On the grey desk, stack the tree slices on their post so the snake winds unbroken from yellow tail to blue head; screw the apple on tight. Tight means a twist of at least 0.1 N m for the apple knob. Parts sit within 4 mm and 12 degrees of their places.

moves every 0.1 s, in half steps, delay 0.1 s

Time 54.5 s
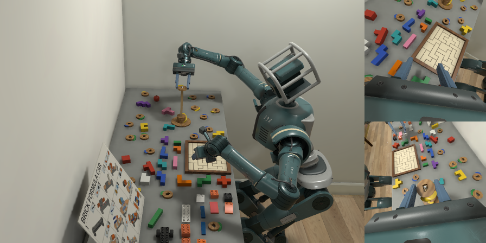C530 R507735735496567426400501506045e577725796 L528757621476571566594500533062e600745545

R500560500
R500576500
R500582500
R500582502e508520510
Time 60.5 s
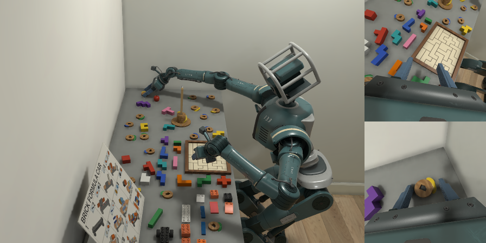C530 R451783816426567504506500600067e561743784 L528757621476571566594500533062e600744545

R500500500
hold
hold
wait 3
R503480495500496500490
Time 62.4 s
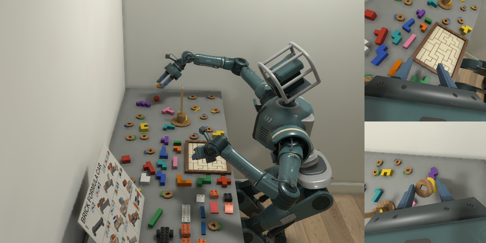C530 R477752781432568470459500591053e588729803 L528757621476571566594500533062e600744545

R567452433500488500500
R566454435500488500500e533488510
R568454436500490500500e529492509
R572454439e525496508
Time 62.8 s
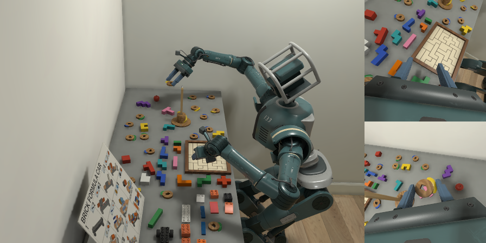C530 R491741766435567464451500587053e596728806 L528757621476571566594500533062e600744545

R571460440499496498500e521494505
R572460439
R568464438500496500500
R549474448500494500500
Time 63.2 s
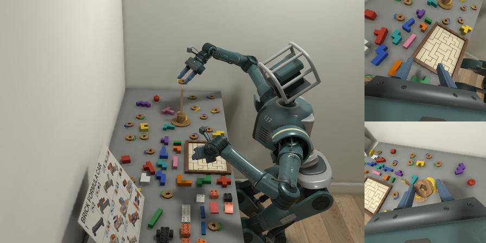C530 R507732753437567462449500586053e601727808 L528757621476571566594500533062e600744545

R530484460500492500500
R512492476
hold
hold
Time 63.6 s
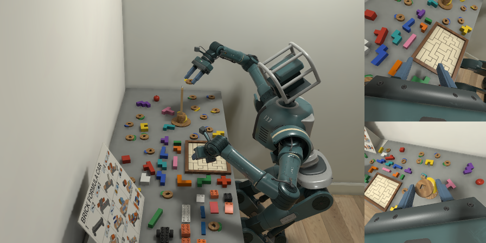C530 R515728744438567460445500584053e601725807 L528757621476571566594500533062e600744545

hold
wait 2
R500500502
hold
hold
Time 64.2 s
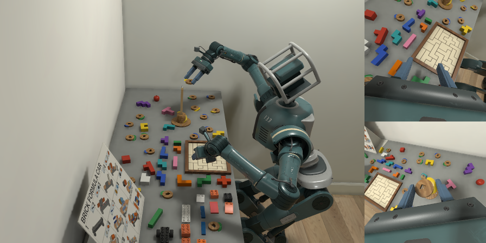C530 R514728744438567459445500584053e601725807 L528757621476571566594500533062e600744545

hold
R480500487500500500504
R463500475
R457502472
R465504475500500500500
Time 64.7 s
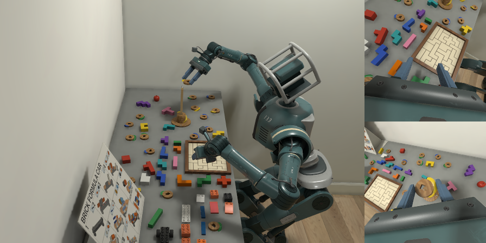C530 R510728741438567459445500584053e598723806 L528757621476571566594500533062e600744545

R475510484
R487518493
R496522499
R500522500
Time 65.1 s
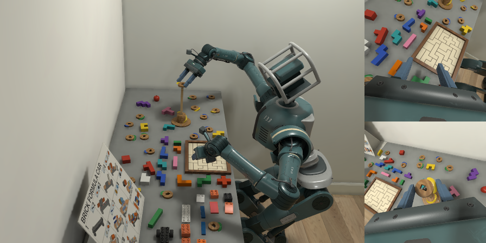C530 R505730738438567460445500584053e593721803 L528757621476571566594500533062e600744545

R500522500
R500524500
R500536500e509508506
R500550500
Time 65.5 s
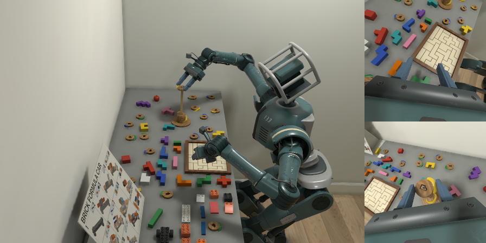C530 R505735738438567459445500584053e594723804 L528757621476571566594500533062e600744545

R500572500
R500594500
R500604500
R500600500
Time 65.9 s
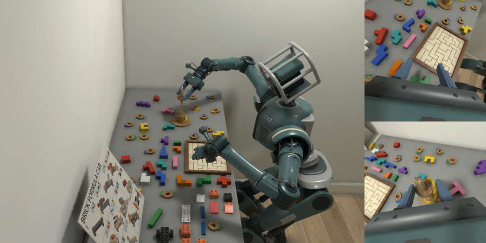C530 R505751737438567459445500584053e596728806 L528757621476571566594500533062e600744545

R502580500
R502558500e505506503
R500536500e500502500
R500518500
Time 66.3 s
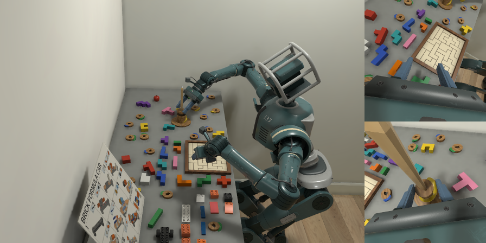C530 R505769738438567459445500584053e597733808 L528757621476571566594500533062e600744545

R500508500
L500500500
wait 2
R500502500500500498516
hold
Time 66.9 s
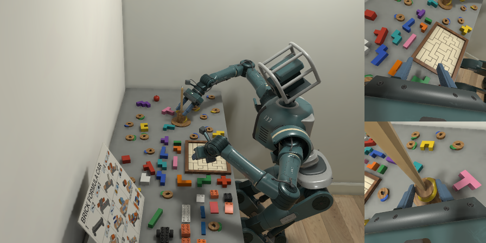C530 R505771737438567459445500584053e597734808 L528757621476571566594500533062e600744545

hold
hold
R500498500
hold
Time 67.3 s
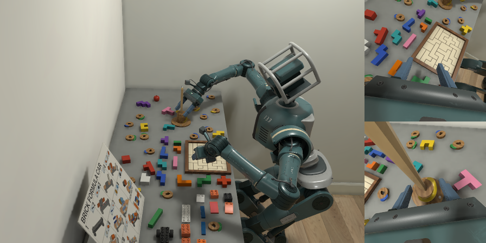C530 R505771737439568459445500584069e597734808 L528757621476571566594500533062e600744545

hold
hold
R500496500 L500496500
R500484500e500484500 L500484500e500484500
R500468500e500466500 L500468500e500466500
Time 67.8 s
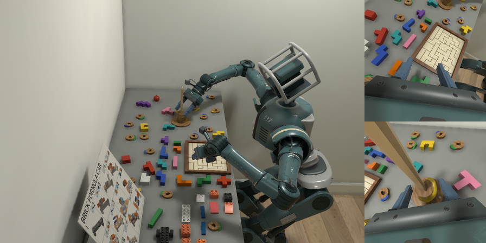C530 R505770737439568459445500584069e597733808 L528757621476571566594500533062e600744545

R500456500e500458500 L500456500e500458500
R500452500e500458500 L500452500e498458501
R500452500e500458500 L500452500e498458501
R500458500e502458500 L500458500e500460500
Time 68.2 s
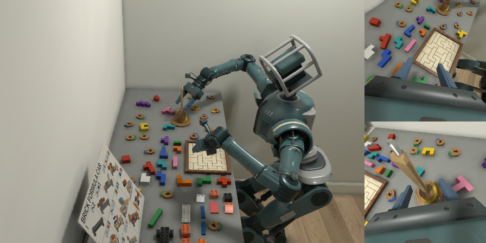C530 R505760737439568459445500584069e597725808 L528746621476571566594500533062e600736545

R500464500e502464500 L500464500e500464500
R500470500e500470500 L500470500e500470500
R500470500e500470500 L500472500e500470500
R500470500e500470500 L500472500e500470500
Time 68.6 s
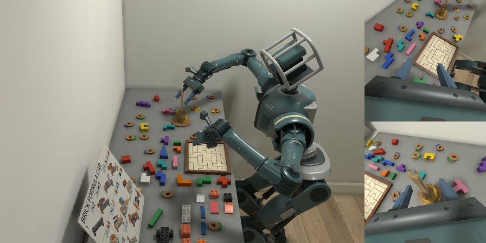C530 R505752737439568459445500584069e597717808 L528739621476571566594500533062e599728545

R500476500e500470500 L500474500e502470499
R500490500e500478502 Le504476499
hold
hold
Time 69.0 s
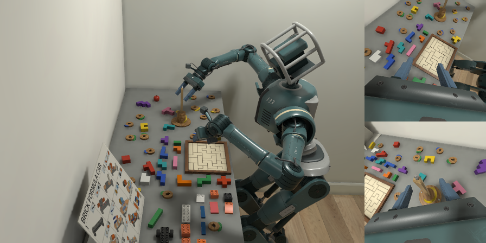C530 R505748737439568459445500584069e597711808 L528735621476571566594500533062e600722545

hold
hold
R511480505500494500500
R522464509500486500500
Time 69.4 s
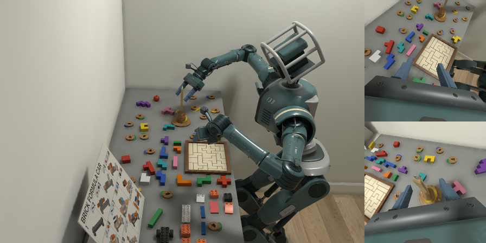C530 R505748738439568459444500583069e597711808 L528735621476571566594500533062e600722545

R521462505500476502500
R515472499500466500489
R507488496500462500500
R505498495500460500500
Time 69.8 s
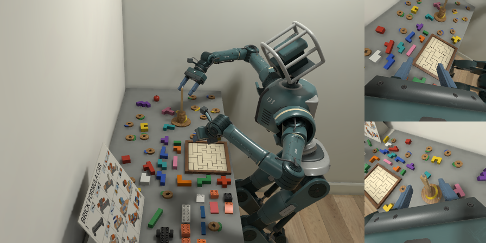C530 R509741738448567447429500570062e600712809 L528735621476571566594500533062e600722545

R504506501500460500500
R505510505500462500500
R506516510502462500500
R509518516501460502500
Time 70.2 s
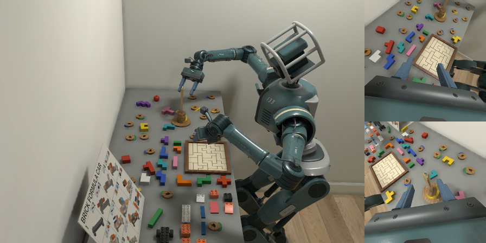C530 R510743739466567434411501546058e597712808 L528735621476571566594500533062e600722545

R511522523500462502500
R513526532500462500500
R518530539500462500500
R520534546500460500500e481500492
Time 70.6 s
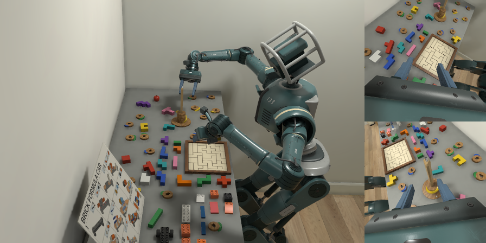C530 R513748744486567427402500519058e593714807 L528735621476571566594500533062e600722545

R524538555500460500500
R527542562502462500500
R529548568502462500500
R532554575500462500500
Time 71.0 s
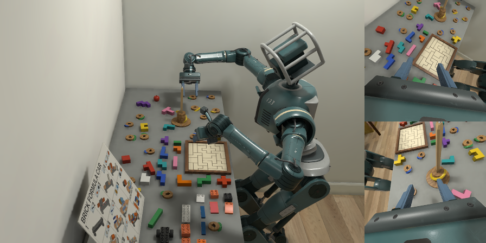C530 R519756757508567426401501489058e590715805 L528735621476571566594500533062e600723545

R533562579500462500500
R532564575502462500500
R521552550502468500500
R511536525502478500500
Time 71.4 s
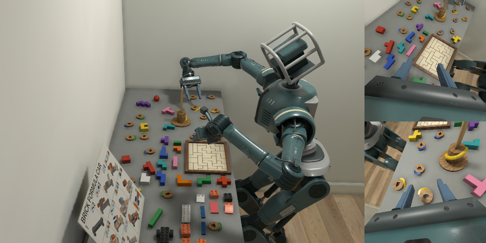C530 R526769773528567431407500462058e585719803 L528735621476571566594500533062e600723545

R504520509502488500500
R501506502
hold
hold
R500522500
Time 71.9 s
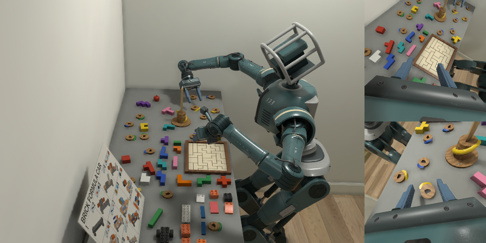C530 R527773775534567434411501455058e581721802 L528735621476571566594500533062e600723545

R500542500
R500546500
R498536500e491506494
R498522500
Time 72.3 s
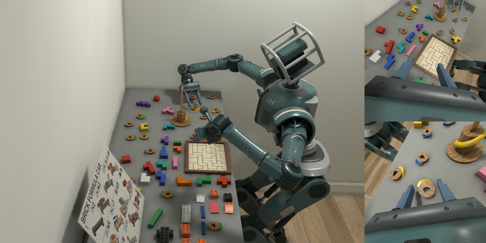C530 R527780775534567434411501455058e580723801 L528735621476571566594500533062e600723545

R500510500
hold
R500502500
R500500500500500500479
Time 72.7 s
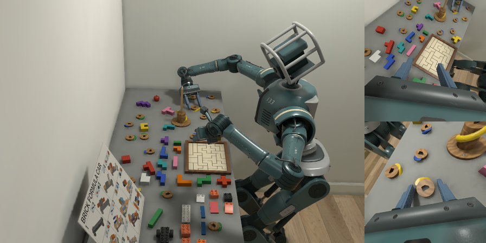C530 R527783775534567434411501455058e579724800 L528735621476571566594500533062e600722545

R500500500
hold
hold
hold
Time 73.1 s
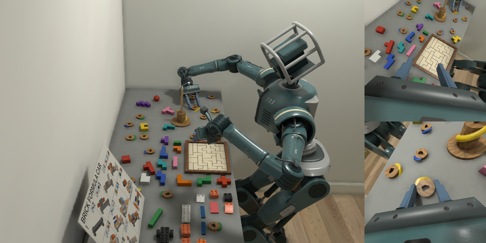C530 R527783775534567434411501455045e579724800 L528735621476571566594500533062e600722545

hold
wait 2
R499478496500506500490
R499452487500514500500
R498428473500522500500
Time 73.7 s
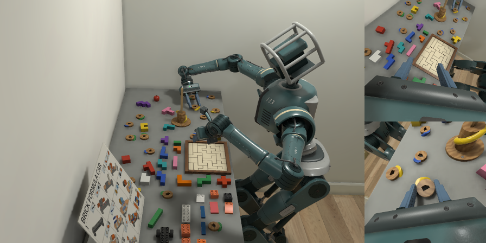C530 R526780774531567433409501458045e580723801 L528735621476571566594500533062e600722545

R497410458498526500500
R495406452498530500500
R494406445500534500500
R493410441500534500500
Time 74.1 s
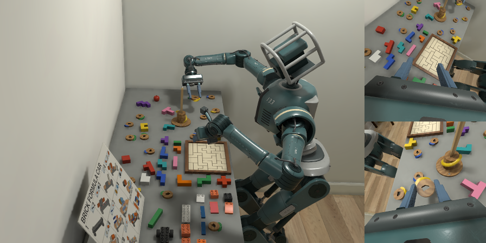C530 R525761765517567428402500478044e590718806 L528735621476571566594500533062e600722545

R491414440498536500500e535478510
R489420442498538500500e527484508
R488426444498538500500e523488505
R489436450498538500500e518490504 Le502496500
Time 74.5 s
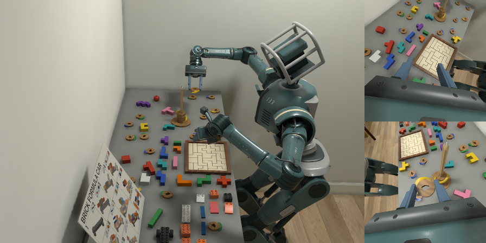C530 R523742752496567426400500505044e598715809 L528735621476571566594500533062e600722545

R490444455498538500500
R491452461500538500500
R490460465500538500500
R491468469498538500500
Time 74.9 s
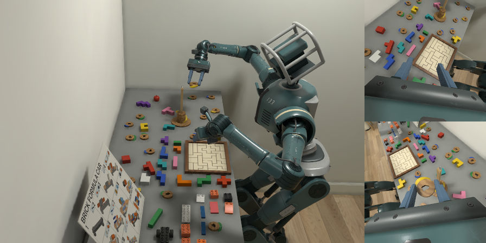C530 R521731743475568431406500534044e601713809 L528735621476571566594500533062e600722545

R492474473498538500500
R493480478500538498500
R494484480500536498500
R496490483500536500500
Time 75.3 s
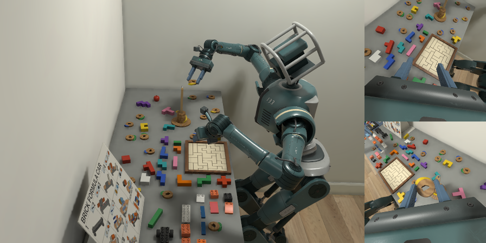C530 R519726737457568440419500559044e603711809 L528735621476571566594500533062e600722545

R497494487500538500500
R498498489498538500500
R498500489498538500500
R500502492500538500500
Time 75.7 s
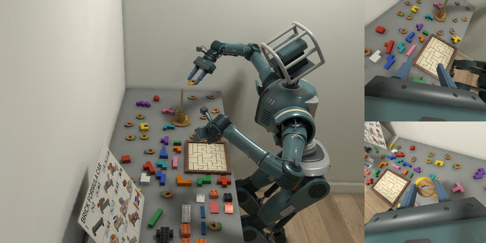C530 R518724734441567455439500579044e602710809 L528735621476571566594500533062e600722545

R501502496500538498500
R501502496500538498500e483474492
R503504497500538500500
R502506499500538500500
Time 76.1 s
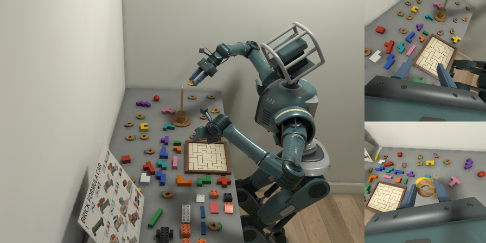C530 R518725733431568474464499593044e599706808 L528735621476571566594500533062e600722545

R502508499498538500500
R502506499498538500500
R504504501500538500500e467460472
R504506501500540498500
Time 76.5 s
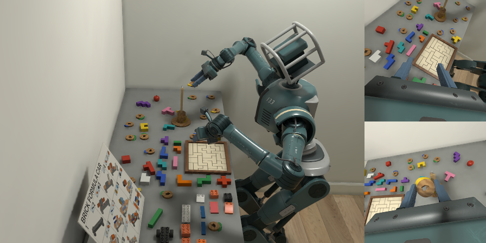C530 R519726733426567494492500600044e593700804 L528735621476571566594500533062e600722545

R502506500500540500500
R500504502500538500500
R500504502500536500500
R498504501500530500500
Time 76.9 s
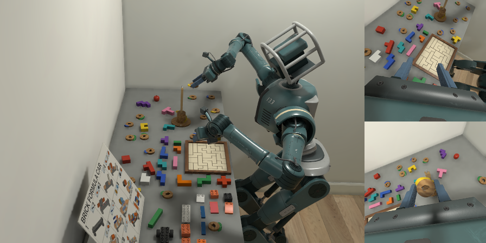C530 R519727733427567516521499598044e585691797 L528735621476571566594500533062e600722545

R495502503500522500500
hold
hold
hold
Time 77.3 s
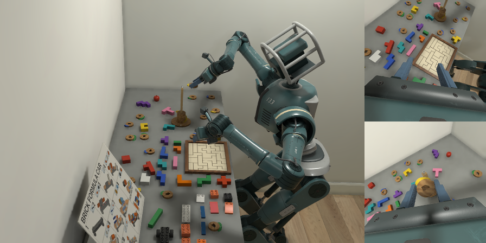C530 R519727734430567525533499594044e580688791 L528735621476571566594500533062e600722545

R473500510500500500504e500500498
R446500518
R440502521
R446504518500500500500
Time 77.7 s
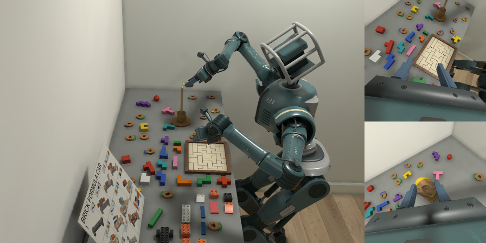C530 R512727736430567525533499594045e580688791 L528735621476571566594500533062e600722545

R464510512
R483518504
R496522501
R500522500
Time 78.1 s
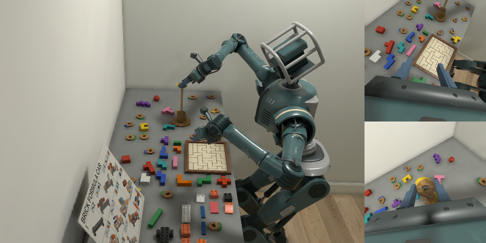C530 R505730738430567525534499594045e578691791 L528735621476571566594500533062e600722545

R500522500
R500524500
R500534500e496506499
R500548500e492510498
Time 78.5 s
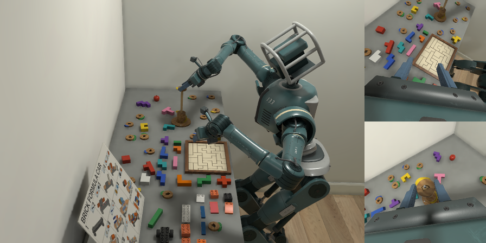C530 R505736738430567525533499594045e577693792 L528735621476571566594500533062e600722545

R500568500e486522499
R500586500e480532497
R500596500e478536497
R500594500e477538495
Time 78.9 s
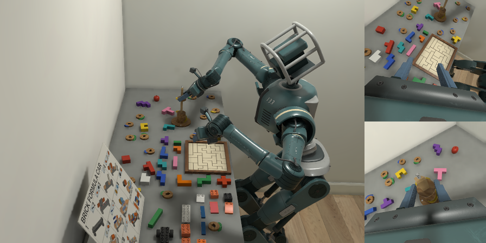C530 R505752738430567525534499594045e574697792 L528735621476571566594500533062e600722545

R500574500e481530494
R500554500
R500534500
R500520500
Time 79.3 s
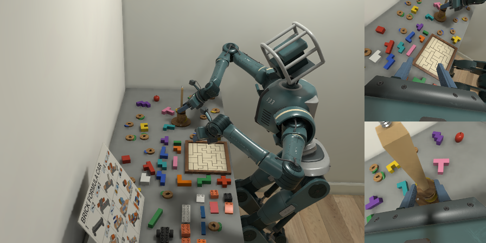C530 R505767738430567525533499594045e570704790 L528735621476571566594500533062e600722545

R500508500
hold
hold
R500500500498500500516
R502498500
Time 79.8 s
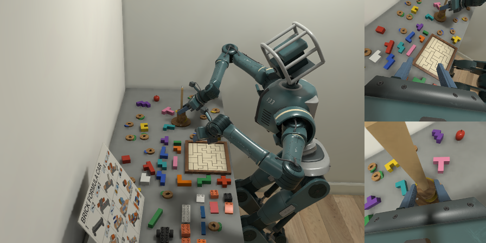C530 R505768738430567525533499594045e569705790 L528735621476571566594500533062e600722545

R511484496500494500500
R520470492500488500500
R522464493500478500500
R520464494500468500497
